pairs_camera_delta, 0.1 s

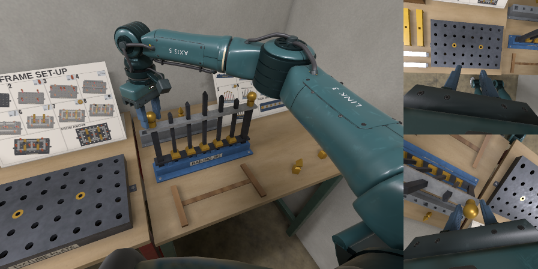R -144 -43 534, -1 75 67, -50 57 -65, 41. L -377 72 274, -7 47 88, 98 -13 14, 43. Base. Head -21 42. Camera 569, 0 -74 -67

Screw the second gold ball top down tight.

R: position x=+0 y=-1 z=+1 rotation rx=+0.1 ry=+0.1 rz=+0.0 grip=-14 | L: position x=+0 y=+0 z=+0
